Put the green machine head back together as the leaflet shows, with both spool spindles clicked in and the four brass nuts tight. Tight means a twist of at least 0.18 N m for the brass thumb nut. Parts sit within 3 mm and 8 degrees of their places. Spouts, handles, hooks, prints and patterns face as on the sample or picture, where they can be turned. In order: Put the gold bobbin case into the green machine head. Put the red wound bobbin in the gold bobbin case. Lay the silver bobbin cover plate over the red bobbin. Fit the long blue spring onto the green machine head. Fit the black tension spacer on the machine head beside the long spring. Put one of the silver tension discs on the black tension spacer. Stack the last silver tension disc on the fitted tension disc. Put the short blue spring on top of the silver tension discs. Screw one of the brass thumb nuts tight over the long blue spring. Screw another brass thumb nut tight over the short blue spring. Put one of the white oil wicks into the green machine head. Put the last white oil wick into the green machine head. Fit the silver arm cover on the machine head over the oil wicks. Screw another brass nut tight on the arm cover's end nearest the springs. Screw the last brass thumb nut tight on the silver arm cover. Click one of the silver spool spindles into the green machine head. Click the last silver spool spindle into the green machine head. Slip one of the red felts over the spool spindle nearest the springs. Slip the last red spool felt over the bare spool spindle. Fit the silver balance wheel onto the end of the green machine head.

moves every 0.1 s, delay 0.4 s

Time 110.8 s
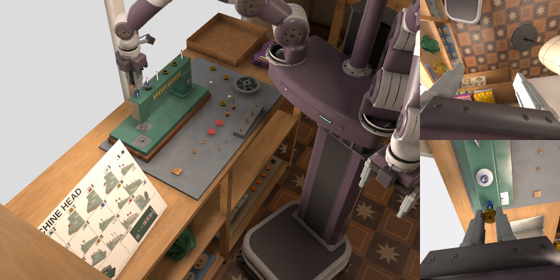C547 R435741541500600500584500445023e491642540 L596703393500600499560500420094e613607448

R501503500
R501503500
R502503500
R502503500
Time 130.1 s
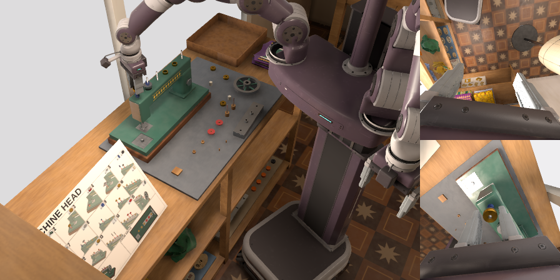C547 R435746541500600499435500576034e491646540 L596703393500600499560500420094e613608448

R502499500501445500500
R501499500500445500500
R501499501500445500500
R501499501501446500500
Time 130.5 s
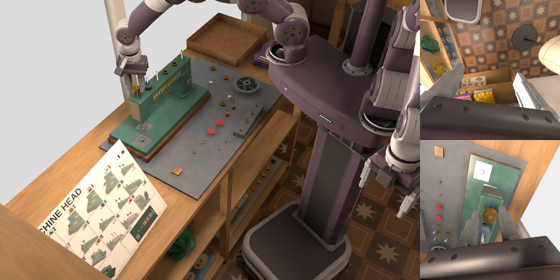C547 R435746541500600500401500513034e491646540 L596703393500600499560500420094e613608448

R501499500501446500500
R501499500501445500500
R502499500501445500500
R502498500501445500500
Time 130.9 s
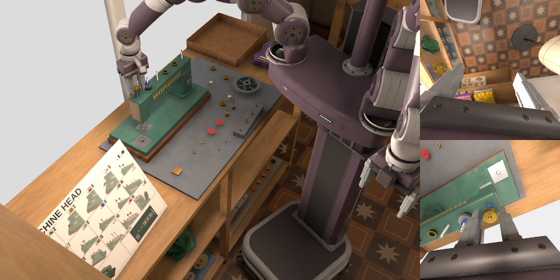C547 R435746541500600499424499435034e491646540 L596703393500600499560500420094e613608448

R501498500501445500500
R501499500501445500500
R501499500501445500500
R501499500501445500500
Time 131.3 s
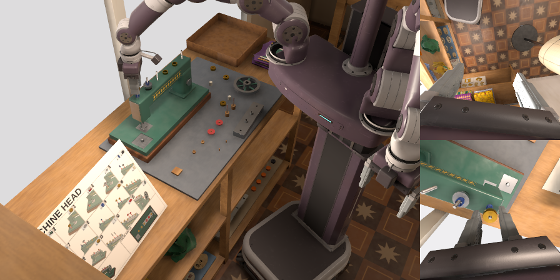C547 R435746541500600500508500400034e491646540 L596703393500600499560500420094e613608448

R501499500501445499500
R502499500501446499500
R502499500500446500500
R501499501500445500500
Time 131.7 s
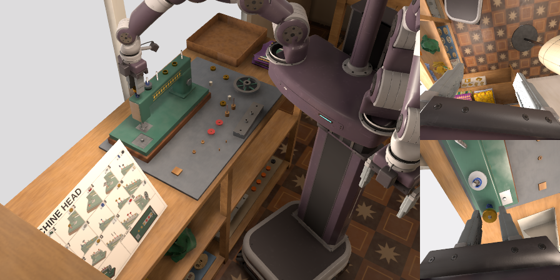C547 R435746541499600500580500440034e491646540 L596703393500600499560500420094e613608448

R501499501501445500500
R502499500501446500500
R502499500500462500500
R501499500500484500500
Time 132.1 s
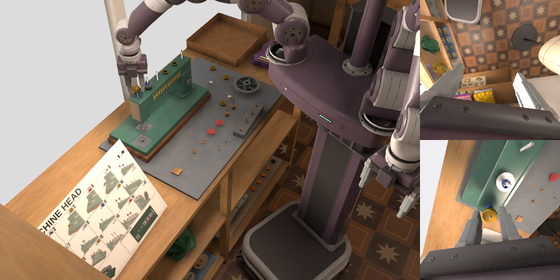C547 R435746541500600500598500518034e491646540 L596703393500600499560500420094e613608448

hold
R501499500500500500477
hold
hold
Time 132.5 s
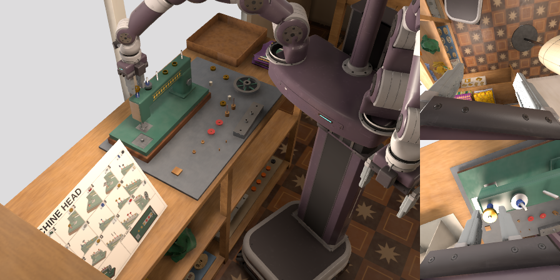C547 R435746541500600500560500580034e491646540 L596703393500600499560500420094e613608448

hold
hold
hold
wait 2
R502498500500501501495
